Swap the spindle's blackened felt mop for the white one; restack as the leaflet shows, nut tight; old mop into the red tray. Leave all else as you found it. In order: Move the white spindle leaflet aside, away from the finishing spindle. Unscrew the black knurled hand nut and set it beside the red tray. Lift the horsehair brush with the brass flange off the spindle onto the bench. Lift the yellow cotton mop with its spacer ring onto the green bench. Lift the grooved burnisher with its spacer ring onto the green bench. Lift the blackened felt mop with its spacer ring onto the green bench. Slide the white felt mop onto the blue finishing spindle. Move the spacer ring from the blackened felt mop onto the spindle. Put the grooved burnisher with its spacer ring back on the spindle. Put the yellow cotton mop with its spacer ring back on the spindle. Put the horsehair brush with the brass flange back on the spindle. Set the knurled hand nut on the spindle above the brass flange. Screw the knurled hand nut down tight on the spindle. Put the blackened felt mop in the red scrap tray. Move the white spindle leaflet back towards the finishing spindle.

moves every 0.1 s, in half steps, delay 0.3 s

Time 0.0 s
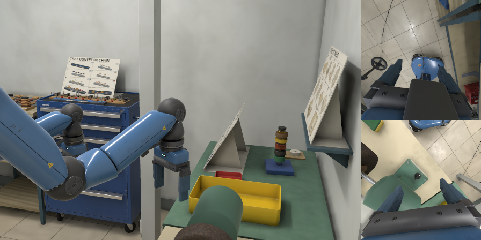C516 R495619491500600500433500574094e438585442 L410640558500600500567500426094e350596507

hold
R503496503501500499500
R510488509503500497500
R522478515505500494500
R533470517508500491497
R547464502509502490500
R558462478511506488496
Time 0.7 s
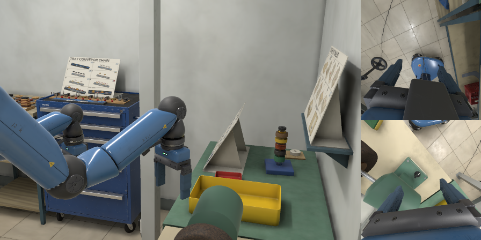C516 R497617493502600501433500574094e438585442 L410640558500600500567500426094e350596508

R567464453512508490500
R574464434514508491497
R575462427514508491500
R573464426512510492496
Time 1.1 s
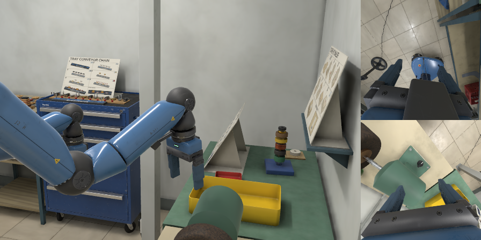C516 R508610491510599509435500576087e443582442 L410640558500600500567500426094e350596508

R567466423512510492500
R560468419512508492496
R544472413511508494500
R528474404510510495496
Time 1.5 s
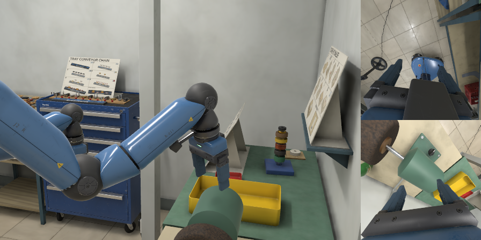C516 R526601473517597519441495580080e451581432 L410640558500600500567500426094e350596508

R518478397507508495500 L499498499
R514480393507508495496
R511480393510508495500
R511478393510508495496
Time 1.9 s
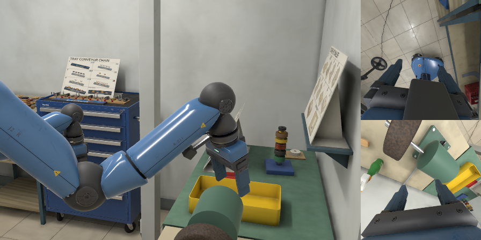C516 R534595452523594525446491584072e454581421 L410640558500600500567500426094e350596508

R511480393507508495500
R511480396508510497497
R508482396513510495500
R507484395517508494496
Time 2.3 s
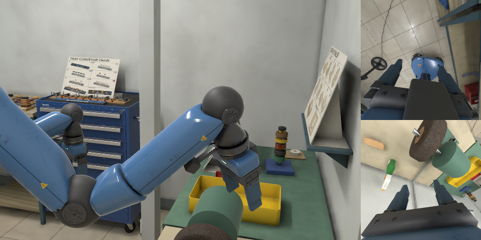C516 R536590428528591530451487586064e454583409 L410640558500600500567500426094e350596508

R502488394521508495500
R501490395524508495497
R501490395527506495500
R501490395528506496497
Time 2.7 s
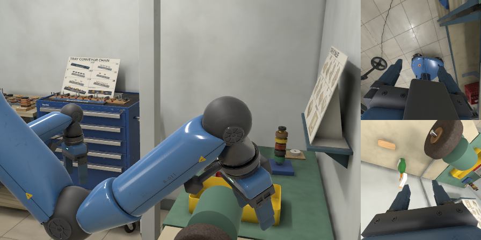C516 R537587405534586539456478587057e453582395 L410640558500600500567500426094e350596508

R498490398528506499500
R497492402527504500500
R499492421521504500500
R500494446514502502500
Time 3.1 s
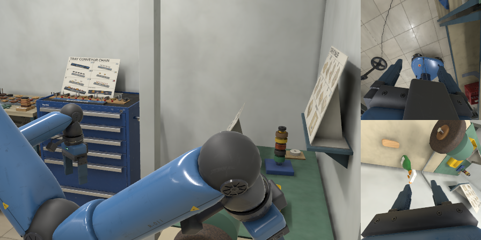C516 R537585382538575555459461582051e452579380 L410640558500600500567500426094e350596508

R499496472507500501500
R500498492
R500500500
hold
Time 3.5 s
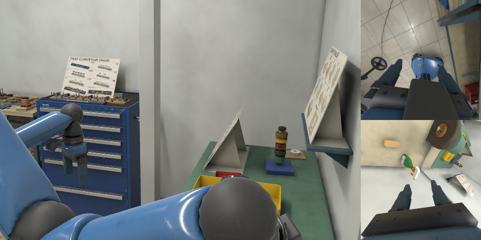C516 R537584369538568563460450577051e452575372 L410640558500600500567500426094e350596508

hold
hold
B503501501
B505502503
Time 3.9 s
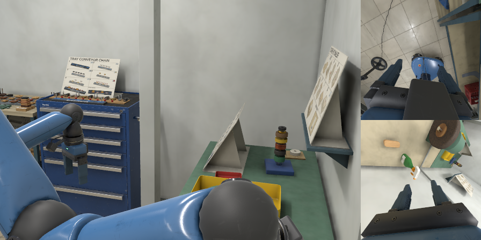C516 R537584369538568563460451577051e452575372 L410640558500600500567500426094e350596508

B508503505
B510503507
B513504508
B516505509
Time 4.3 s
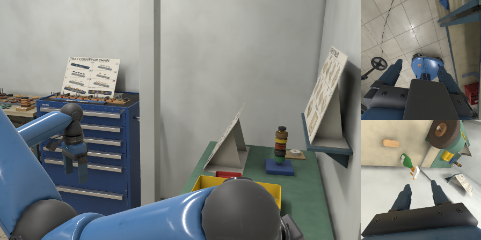C516 R538584371538568563460451577051e454575374 L410640560500600500568500426094e350596509

B518506510
B520506512
B522507513
B524508514
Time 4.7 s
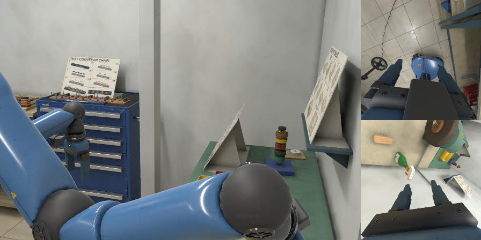C516 R544584383536568564458451576051e459575383 L410640568500600500570500428094e351596516

B526509515
B528509517
B529510518
B531510519
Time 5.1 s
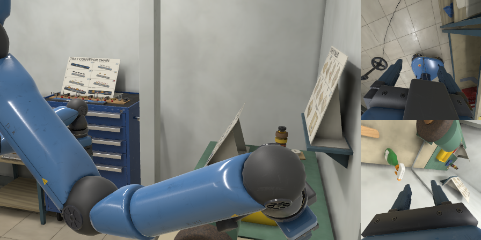C516 R551584402533568566454451574051e466575398 L409640580500600500573500431094e353596525

B533511519
B534512520
B535512521
B536512522
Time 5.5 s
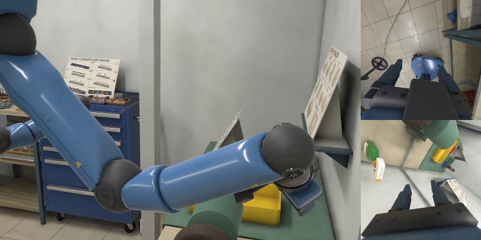C516 R560584426529568568450451571051e475575418 L408640596500600500577500436094e355596538

B537512522
B538513522
B539513523
B539513524
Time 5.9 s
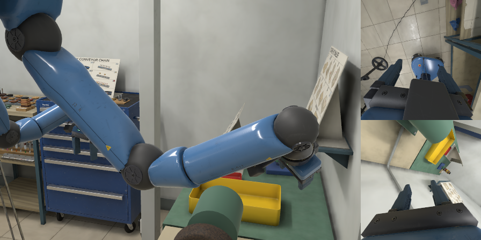C516 R568584455525568569445451568051e484575441 L405640615500600500581500441094e356596553

B539513524
B539514523
B539514523
B539513523
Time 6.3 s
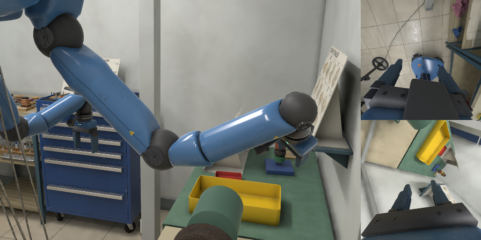C516 R574584488520568571441451564051e492575467 L400640635500600500585500447094e356596570

B539513523
B538513523
B537512522
B536512522
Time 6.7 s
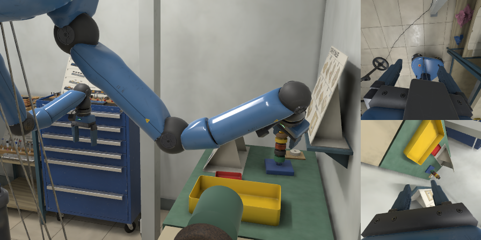C516 R578584520514568572436451559051e498575494 L394640655500600500588500453094e355596587

B535512521
B534512520
B533511519
B531510519
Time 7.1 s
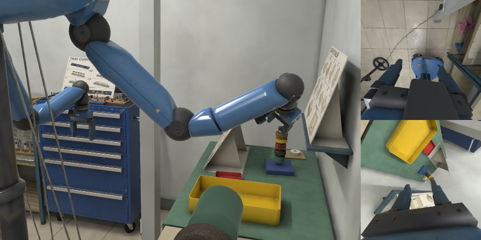C516 R580584551509568573432451555051e501575519 L387640672500600500591500459094e352596602

B530510518
B528509517
B526508516
B524508514
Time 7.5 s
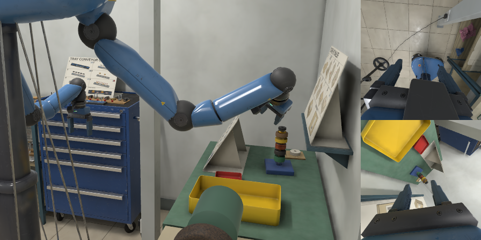C516 R580584577505568573429451551051e503575541 L380640687500600500594500465094e350596615

B522508513
B520507512
B517505511
B515505509
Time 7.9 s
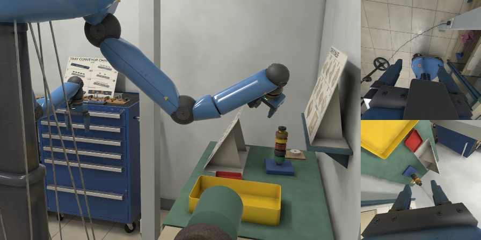C516 R579584597502568573427451548051e504575558 L374640699500600500595500469094e347596625

B513504507
B511503506
B508502505
B505502503
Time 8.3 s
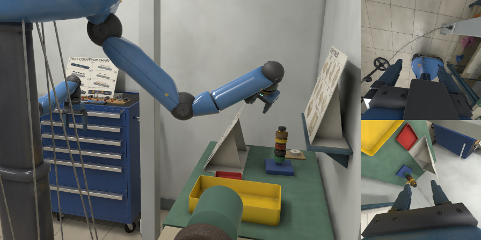C516 R577584609500568573426451546051e504575567 L370640705500600500596500472094e345596630

hold
hold
hold
hold
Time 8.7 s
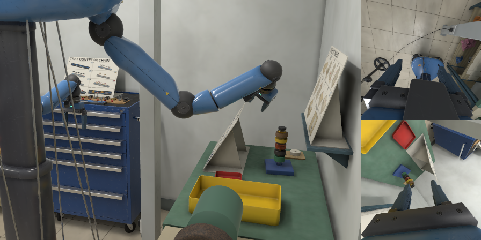C516 R577584615499568573425451545051e504575572 L369640708500600500596500473094e344596633

hold
hold
hold
hold
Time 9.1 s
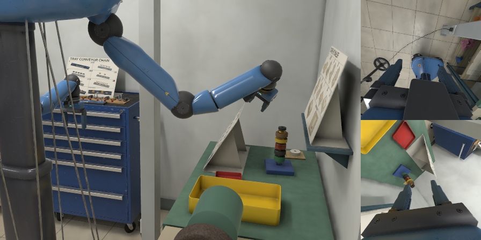C516 R577584614499568574425451545051e503575572 L369640708500600500596500473094e344596633

hold
hold
hold
B502498502
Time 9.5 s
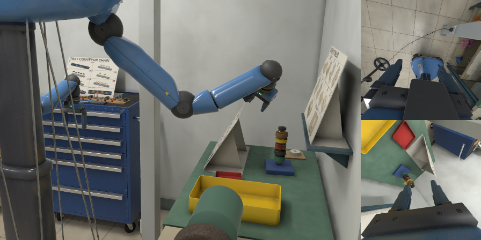C516 R577584615499568573425451545051e503575572 L369640708500600500596500473094e344596633

B507496506
B512492511
B516489515
B521487519
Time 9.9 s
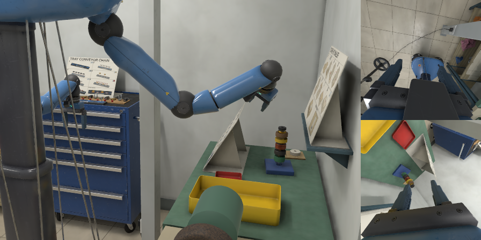C516 R577584616499568574425451544051e505575574 L368640708500600500596500473094e345596634

B525485522
B528482525
B530480528
B533479530
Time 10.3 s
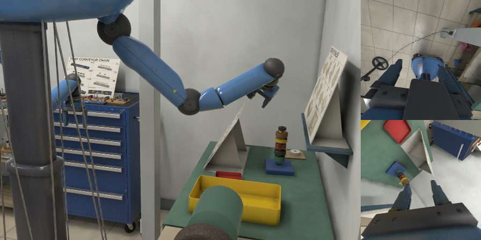C516 R582584635494568573423451540051e512575588 L368640715500600500598500479094e349596639

B535478532
B537477533
B538476534
B538476534
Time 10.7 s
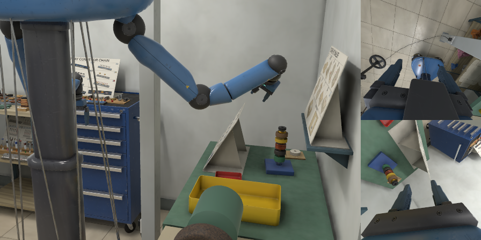C516 R587584660489568573420451534051e519575605 L368640723500600500599500487094e354596645

B537477534
B536478532
B534479530
B531480529
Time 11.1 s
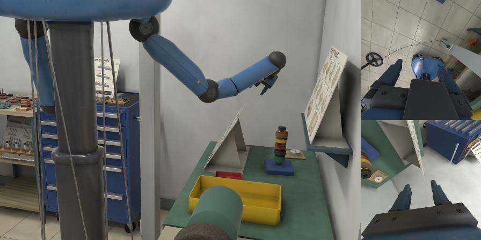C516 R591584696481568571417451525051e529575633 L366640735500600500600500497094e360596655

B528482527
B525484523
B522486519
B518488516
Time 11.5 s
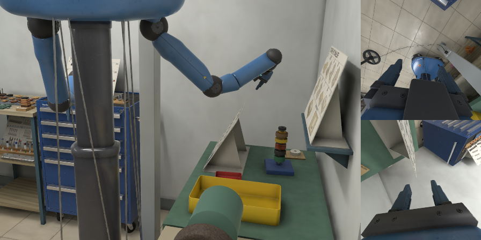C516 R591584730474568569415451516051e536575664 L363640746500600500600500507094e366596667

B513491512
B508495508
B504498504
hold
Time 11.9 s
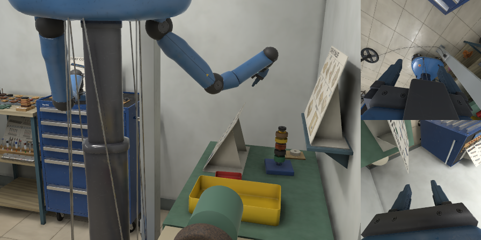C516 R590584747470568567414451512051e539575679 L362640751500600500599500512094e368596673

hold
hold
hold
hold
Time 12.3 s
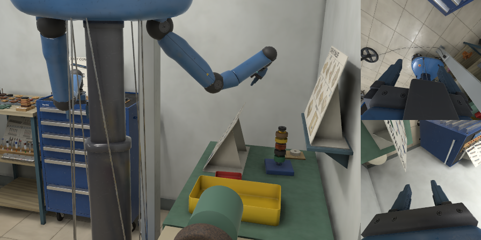C516 R589584748470568567414451511051e539575681 L361640751500600500599500513094e368596673

hold
hold
hold
hold
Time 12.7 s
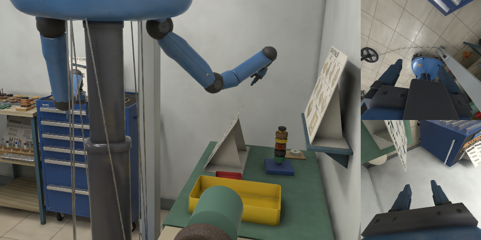C516 R589584749470568567414451511051e539575680 L361640751500600500599500513094e368596673

R499508492
R498520484500502500500
R496536469500506500500
R494550457500508500500
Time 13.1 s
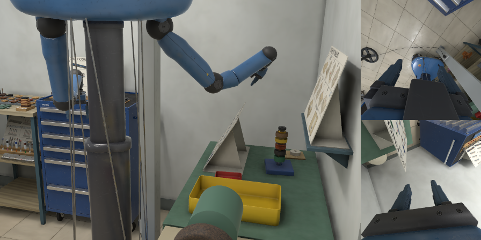C516 R589584748470568567414451511051e539575681 L361640751500600500599500513094e368596673

R493562449500508500500
R493566445500508500500
R493564447500508500500
R494556453500508500500
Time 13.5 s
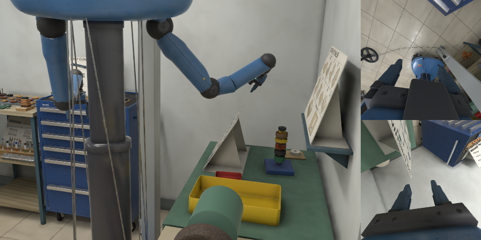C516 R588593741473568568414451515051e534580676 L361640752500600500599500513094e368596673

R495540465
R497526479500502500500
R499512490
hold
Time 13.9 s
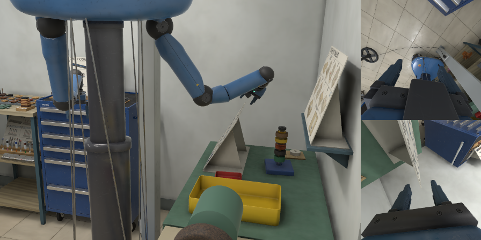C516 R587607729477568570415451520051e525588668 L361640751500600500599500513094e368596673

hold
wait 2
R497506506500502500500
R492516511
R487526518
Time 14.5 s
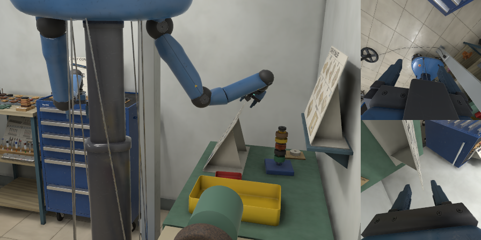C516 R587609728478568570416451521051e525589667 L361640751500600500599500513094e368596673

R486534526
R485538532
R487538537
R489534535
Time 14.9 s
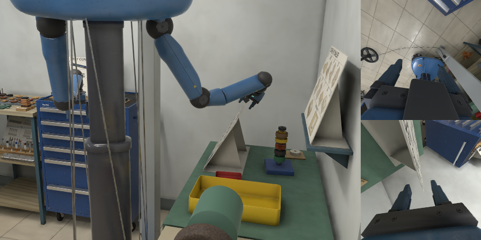C516 R585613731478568570416451521051e522590668 L361640751500600500599500513094e368596673

R490530531
R491522523
R494514515
hold
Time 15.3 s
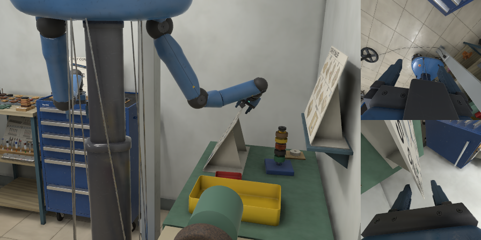C516 R582621739478568570416450521051e520591671 L361640752500600500599500513094e368596673

R500502500
R500500500500500500460
R500500500500500500460
R500498500500500500460
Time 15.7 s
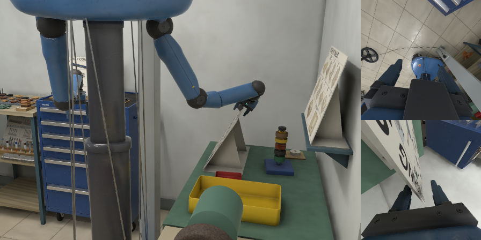C516 R581624742478568570416451521051e520591671 L361640752500600500599500513094e368596673

R500498498500500500460
R500498498500500500471
hold
hold
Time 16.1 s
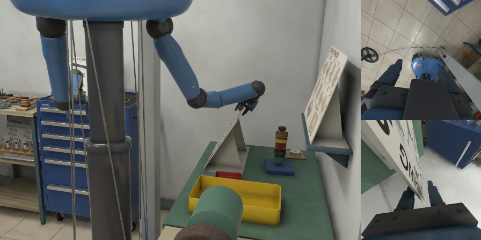C516 R581624742478568570416451521022e520591671 L361640751500600500599500513094e368596673

hold
R498498500
hold
hold
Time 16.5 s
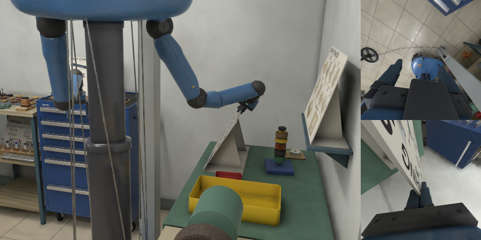C516 R581624742478568570416450522008e520591672 L361640752500600500599500513094e368596673

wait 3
R500498498
hold
hold
R500490500
R500480500
R500470500500504500500
R502464500500508502500
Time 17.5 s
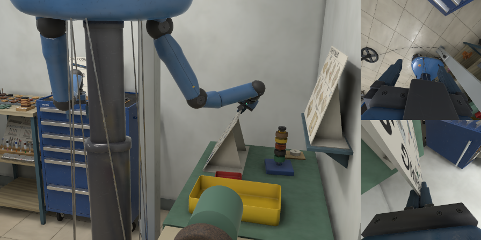C516 R581623742478568570416451521008e520591671 L361640752500600500599500513094e368596673

R505470505500516502500
R511482510500526502500
R514492514500532502500
R516496514498534502500
